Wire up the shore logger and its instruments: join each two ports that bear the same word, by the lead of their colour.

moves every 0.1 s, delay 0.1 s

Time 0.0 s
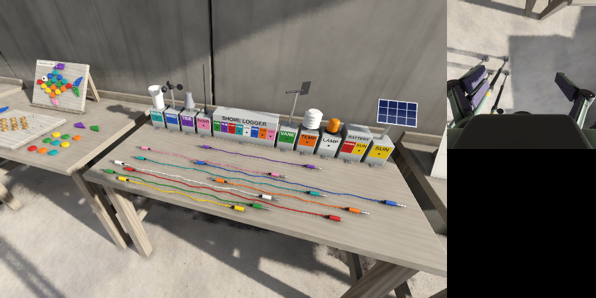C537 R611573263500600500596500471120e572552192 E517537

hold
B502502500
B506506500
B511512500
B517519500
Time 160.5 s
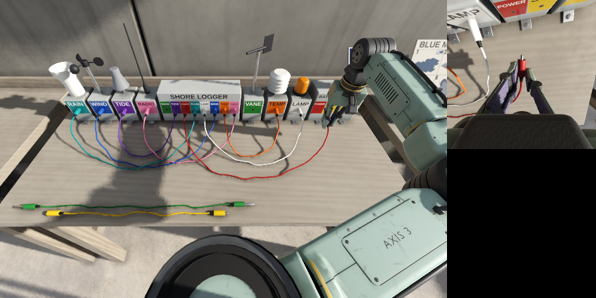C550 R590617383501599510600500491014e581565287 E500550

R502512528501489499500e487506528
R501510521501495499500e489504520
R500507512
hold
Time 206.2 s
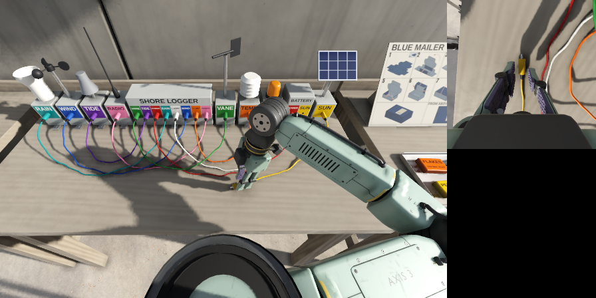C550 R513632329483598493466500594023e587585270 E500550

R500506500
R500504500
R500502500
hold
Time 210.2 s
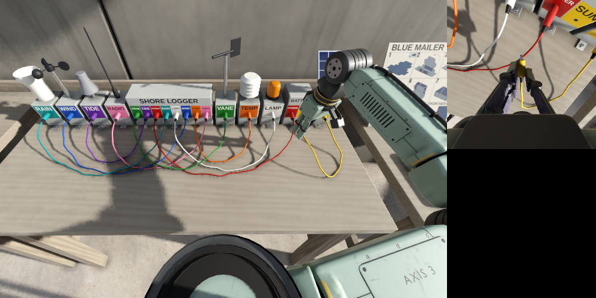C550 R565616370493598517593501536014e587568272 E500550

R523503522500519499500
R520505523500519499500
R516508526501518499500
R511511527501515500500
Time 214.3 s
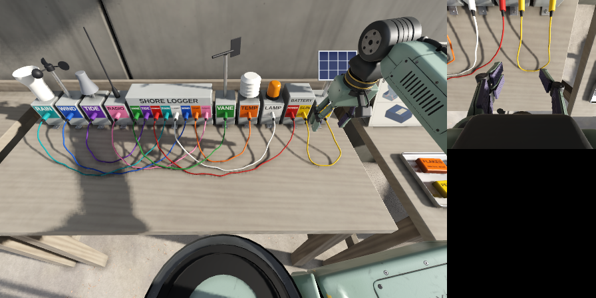C550 R575597355501599515600499501070e587557257 E500550

R500495489
R500499496
R500500499499500500500
hold
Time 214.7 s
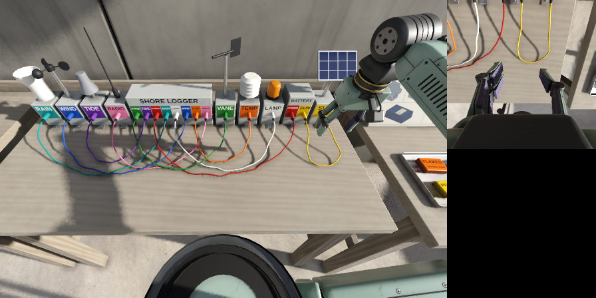C550 R575595351500599515600500502070e588557255 E500550

hold
hold
hold
hold
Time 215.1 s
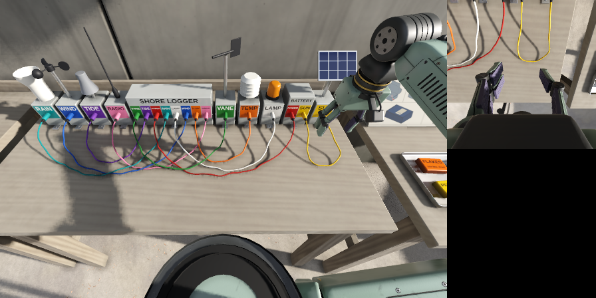C550 R575595351500599514600500501069e588557255 E500550

hold
hold
hold
hold
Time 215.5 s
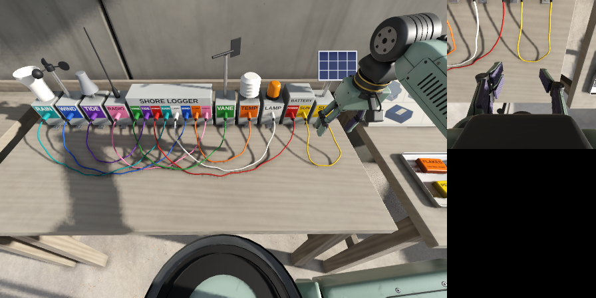C550 R575595351500599514600500501069e588557255 E500550

hold
hold
hold
hold
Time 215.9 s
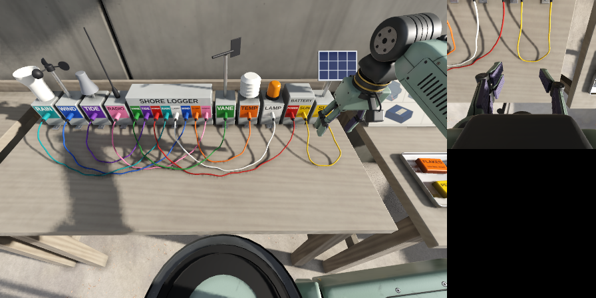C550 R575595351500599514600500501069e588557255 E500550

done
